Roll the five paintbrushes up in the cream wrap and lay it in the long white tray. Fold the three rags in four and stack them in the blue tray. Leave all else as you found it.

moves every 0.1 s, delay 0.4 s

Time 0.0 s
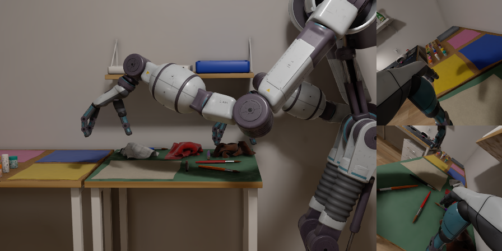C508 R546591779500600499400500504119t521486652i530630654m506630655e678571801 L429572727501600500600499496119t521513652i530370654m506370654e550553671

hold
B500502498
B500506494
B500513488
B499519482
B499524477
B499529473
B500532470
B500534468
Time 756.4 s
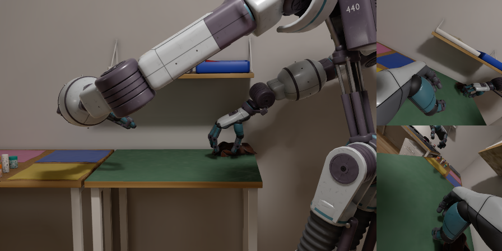C508 R536598779488598514401488497045t521525653i530591654m506591654e674504785 L448565721583548528530504405034t521469653i530415655m506415654e461523581

R500501504500499499500
R499502508500499498500
R499503512500498498500
R500505514500497497500
R500504517500497497500
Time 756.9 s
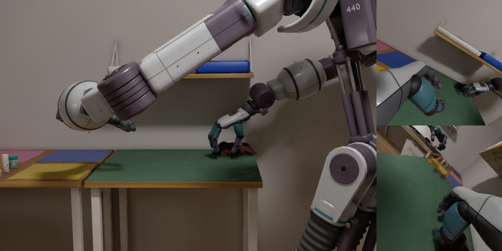C508 R536599780488598514401488496045t521525653i530591654m506591654e673504786 L448567721584546528530504405034t521469653i530415655m506415654e462525583

R500504518500498497500
R499505517500498496500
R499505515501498496500
R499503512501498497500
R500502509500499498500
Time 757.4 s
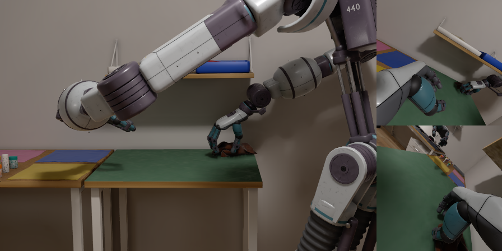C508 R536601788492599513401493491045t521525653i530591654m506591654e670500788 L448567721584546528529504405034t521469653i530415655m506415654e462525583

R500501506
hold
hold
hold
R500502499
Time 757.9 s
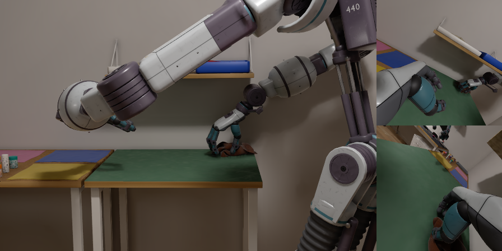C508 R536603794497599514401498488045t521525653i530591654m506591654e665497790 L448567721584546528529504405034t521469653i530415655m506415654e462525583

R500504499500499499500
R500504499
hold
hold
hold
hold
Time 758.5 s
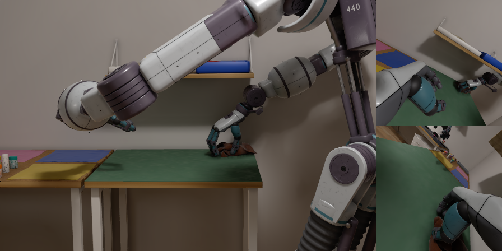C508 R536604794497599513401499488045t521525653i530591654m506591654e664497791 L448567721584546528530504405034t521469653i530415655m506415654e462525583

hold
R500502501
R500503501
R500503500
R500502500
R500503500
hold
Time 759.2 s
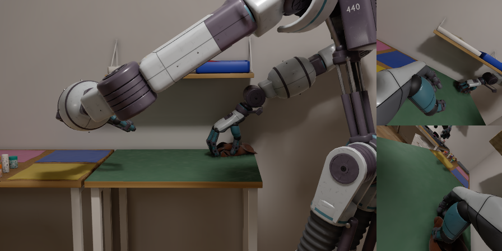C508 R536604794497599513401499488045t521525653i530591654m506591654e664498791 L448567721584546528530504405034t521469653i530415655m506415654e462525583

Ri500500501
hold
Rt501499501
hold
Rt501500500i500500501
Rt500504500i500496500m500497500
R501503501t500506500i500494500m500495500
R501502501t500505500i500493499
Rt500505500m500495500
R501503500t500505500i500493500m500495500
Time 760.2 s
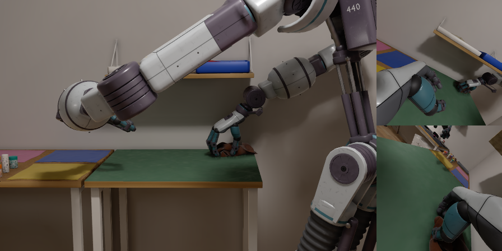C508 R536605794497599513401499488045t521525653i530590655m506591654e664498791 L448567721584546528530504405034t521469653i530415655m506415654e462525583

hold
R500502500t500505500i500496500m500495500
Rt500505500i501494500m500495500
Rt500505499i501493499
Rt500505500m500495500
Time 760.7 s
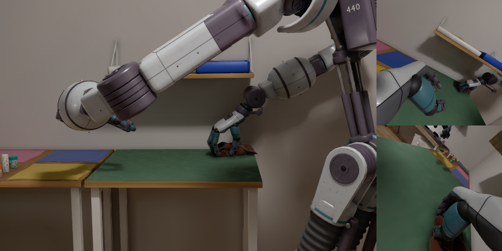C508 R536605794497599513401499488032t521531653i529583654m506584654e664498791 L448567721584546528529504405034t521469653i530415655m506415654e462525583

Rt500505500i500493500m500495500
R501503501m500495500
Rt500505500i500495500m500495500
Rt500505500i500493499m500495500
Rt500505500i500492499m500495500
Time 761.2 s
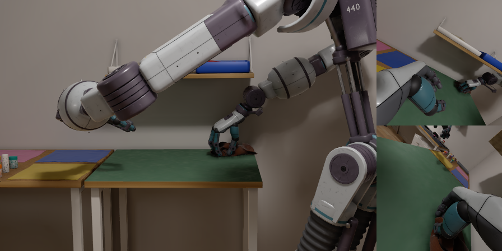C508 R536605794497599513401498488018t521538653i530576655m506577654e664498791 L448567721584546528530504405034t521469653i530415655m506415654e462525583

Rt500506500m500495500
R502503500t500506500i500493500m500495500
Rt500506499i500493499m500494499
Rt500507499i500492498m500494499
R501503500t500505499i500495498m500498499
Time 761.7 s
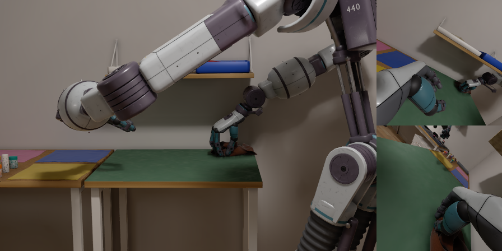C508 R536605794497599513401498488005t522544654i530570655m506570655e664498791 L448567721584546528530504405034t521469653i530415655m506415654e462525583

Rt501512497i499491497m501497498
Rt502519494i499487496m501494497
Rt503523492i498484494m501492496
hold
hold
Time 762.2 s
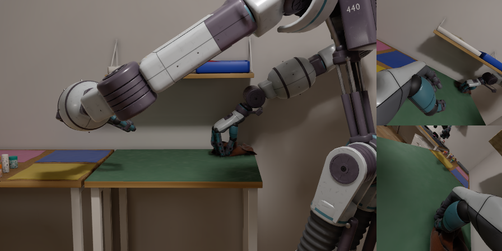C508 R536605794497599513401499488000t521547655i531565655m505566655e664498791 L448567721584546528530504405034t521469653i530415655m506415654e462525583

hold
hold
R500503501
hold
hold
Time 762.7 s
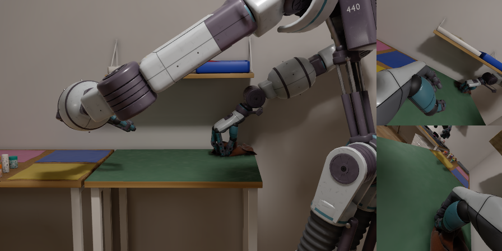C508 R536605794497599513401499488000t520547654i529565655m506566655e664498791 L448566721584546528530504405034t521469653i530415655m506415654e462525583

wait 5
R500502500
hold
Ri500484494
R501503501
hold
hold
hold
hold
R500499495500502502500t503523492
R500496490500504503500
R498493484500506504500
R496491479500508505500t503517495i500489496m500494498
R494493475499510504500t503515495i500490496m500495498
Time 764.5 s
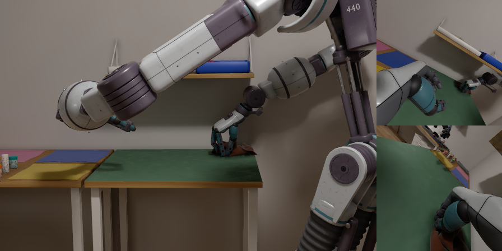C508 R536605794497599513401499488000t520547654i529564655m506566655e664498791 L448567721584546528530504405034t521469653i530415655m506415654e462525583

R492494473499511504500t503517495i500489496m501494498
R489495473499512503500t502517494i499491496m501493497
R489496474499513503500t503519493i499489495
R488496475499512503500t503521492i499488495m500492496
R489496476499512503500
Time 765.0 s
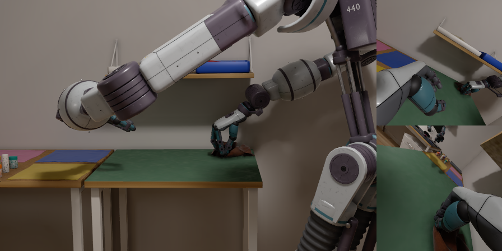C508 R534601785492599513400492501000t520550654i530561654m505566655e669505787 L448566721584546528530504405034t521469653i530415655m506415654e462525583

R488495478499513503500m501492496e490523490
R489495479499513502500
R489495481499513502500
R488495481499513502500
R488495482499513502500
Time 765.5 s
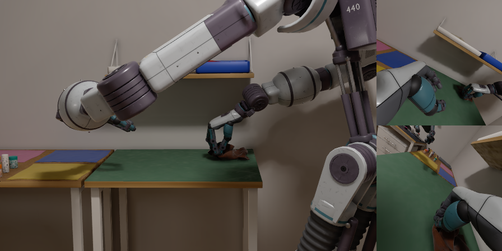C508 R528598771489599513404487524000t521550654i531561654m505566655e668519780 L448567721584546528530504405034t521469653i530415655m506415654e462525583

R488495482499512501500
R488495483499512501500
R488495483499513502500
R487494483499513502500e477521486
R487493483499513502500e474519487
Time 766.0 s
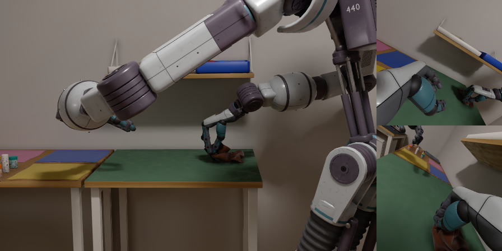C508 R521595761489598513414484547000t521550654i531561654m506566655e661531774 L448566721584546528529504405034t521469653i530415655m506415654e462525583

R486492484498513502500
R486493484498513501500
R486491484498513501500
R486489484498512502500
R485487485498512502500
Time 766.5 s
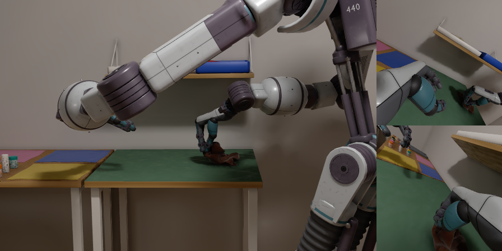C508 R514592752488598513428482567000t521550654i531561654m506566655e649543767 L448566721584547528529504405034t521469653i530415655m506415654e462525583

R484487485497512502500e469512483
R484486486497512502500t502518494i498489496e469510484
R486486488498512502500t502513496i498493497m501494497e471509484
R489490490498509501500t502511497i498494498m500495498
R491492493499506501500t502513496i499492497m500494497
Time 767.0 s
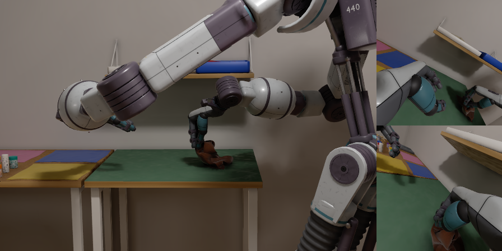C508 R506586744487599511447484583000t521550654i531561654m506566655e635553758 L448567721584547528529504405034t521469653i530415655m506415654e462525583

R496495496t502510497i499494498m500495498
R499499498500501500500
Rt502511497
hold
hold
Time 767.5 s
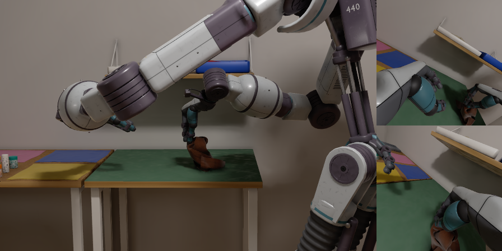C508 R499580738486599509464486592000t520550654i530562655m505566656e621557750 L448567721584546528529504405034t521469653i530415655m506415654e462525583

hold
hold
hold
hold
hold
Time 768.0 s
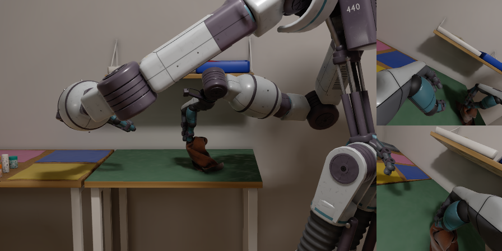C508 R499579738486599509465486593000t520550654i530562655m505566656e620558750 L448567721584546528530504405034t521469653i530415655m506415654e462525583

R500499500
R499495500499501501500
R498491499499502502500
R498486499498503503500
R497482499497503504500
R497479498496503505500e494500500
R497478498496504505500e493499500
R497478499496504505500
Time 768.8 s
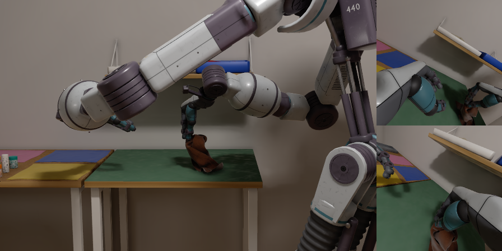C508 R498577737484598508467487594000t520550654i530562655m505566656e620558749 L448567721584546528530504405034t521469653i530415655m506415654e462525583

R497478499496503505500
R498479499497502505500
R498478500497502505500
R498478500497502505500
R498478500497501506500e497498501
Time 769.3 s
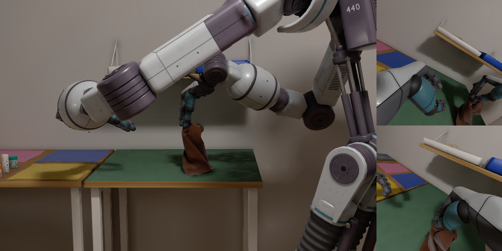C508 R496565737475597502474491596000t520550654i530562655m505566656e617558748 L448566721584546528530504405034t521469653i530415655m506415654e462525583

R498479500497501506500e498498502
R499480500497501505500e497499501
R499485500497501504500e497500499
R499489500498501503500e498500500
R500494500
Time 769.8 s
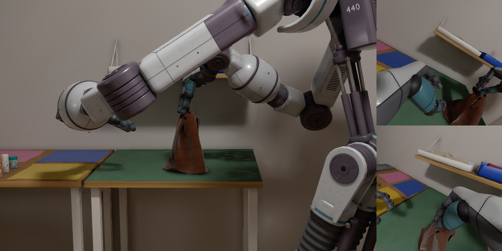C508 R495553736465594498478494597000t520550654i530562655m505566656e615558748 L448567721584546528530504405034t521469653i530415655m506415654e462525583

hold
R500500500
hold
hold
hold
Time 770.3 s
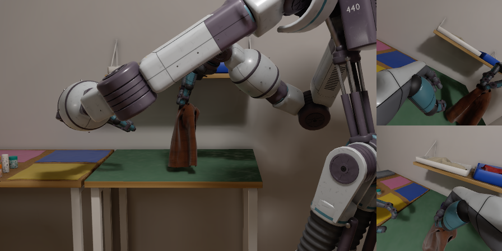C508 R494546736460591495480497598000t520550654i530562655m505566656e614558748 L448567721584546528530504405034t521469653i530415655m506415654e462525583

hold
hold
hold
hold
hold
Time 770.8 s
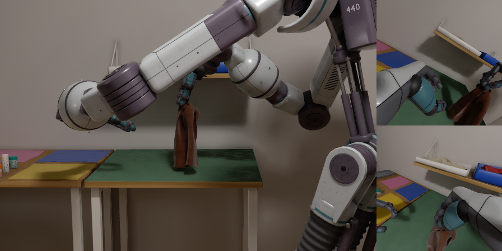C508 R494546736460591495480497598000t520550654i530562655m505566656e614558748 L448567721584546528530504405034t521469653i530415655m506415654e462525583

hold
hold
hold
hold
hold
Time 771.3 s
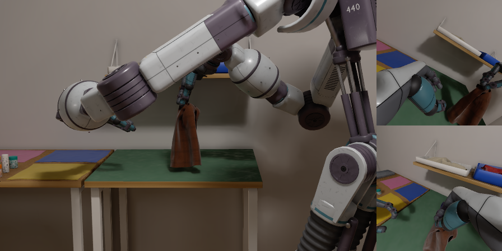C508 R494546736460591495480497598000t520550654i530562655m505566656e614558748 L448567721584546528530504405034t521469653i530415655m506415654e462525583

hold
hold
hold
hold
hold
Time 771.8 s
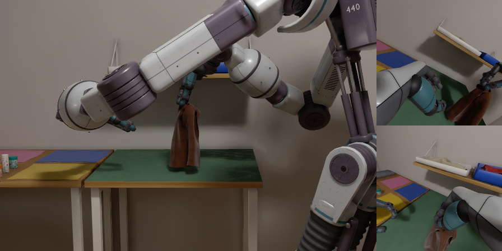C508 R494546736460591495480497598000t520550654i530562655m505566656e614558748 L448567721584546528530504405034t521469653i530415655m506415654e462525583

hold
hold
hold
hold
hold
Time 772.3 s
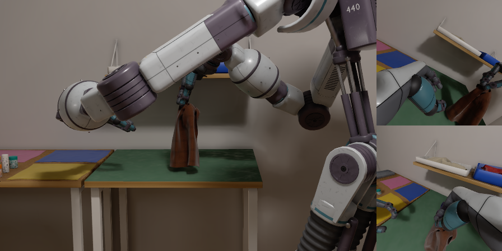C508 R494546736460591495480497598000t520550654i530562655m505566656e614558748 L448567721584546528530504405034t521469653i530415655m506415654e462525583

hold
hold
hold
hold
hold
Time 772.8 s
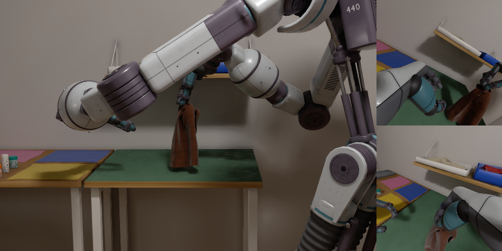C508 R494546736460591495480497598000t520550654i530562655m505566656e614558748 L448567721584546528530504405034t521469653i530415655m506415654e462525583

hold
hold
hold
hold
hold
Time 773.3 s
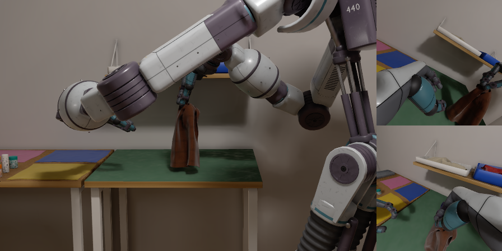C508 R494546736460591495480497598000t520550654i530562655m505566656e614558748 L448567721584546528530504405034t521469653i530415655m506415654e462525583

hold
hold
hold
hold
hold
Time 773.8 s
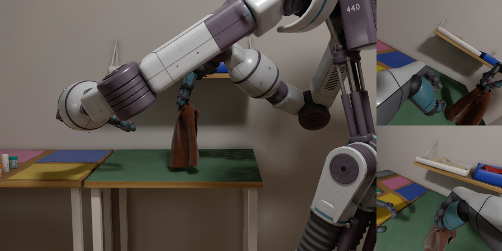C508 R494546736460591495480497598000t520550654i530562655m505566656e614558748 L448567721584546528530504405034t521469653i530415655m506415654e462525583

hold
hold
hold
hold
hold
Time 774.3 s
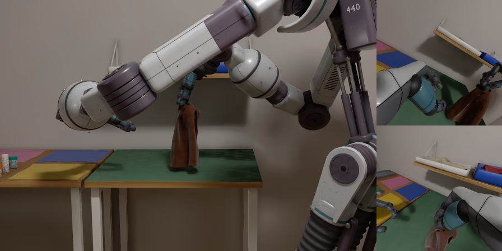C508 R494546736460591495480497598000t520550654i530562655m505566656e614558748 L448567721584546528530504405034t521469653i530415655m506415654e462525583

hold
hold
hold
hold
hold
